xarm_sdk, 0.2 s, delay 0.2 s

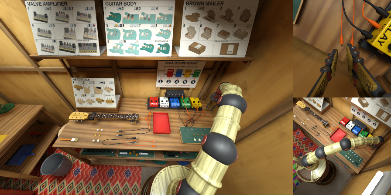R 622 -523 105, 0 0 -100, 91 42 0, 20. Base. Camera 60 175 901, 70 -7 -71, -11 -99 0
arm.set_servo_cartesian([622.3, -523.0, 105.0, -179.9, -0.1, 115.1])
arm.set_gripper_position(130)
base.move(0.0, 0.0, 0.0)

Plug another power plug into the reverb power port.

arm.set_servo_cartesian([612.6, -504.9, 45.4, -179.9, -0.1, 115.1])
arm.set_gripper_position(162)
base.move(0.1, 0.0, 0.0)
